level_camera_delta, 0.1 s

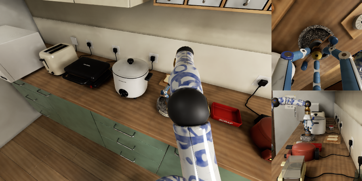R 215 502 499, 0 100 1, -21 1 -98, 42, tips 0 -29 146, 26 14 147, -25 14 147. Base. Camera 630, 0 69 73, 100 0 0

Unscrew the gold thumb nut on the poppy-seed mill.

R500500500500499500498t500502500i498499500m502499500
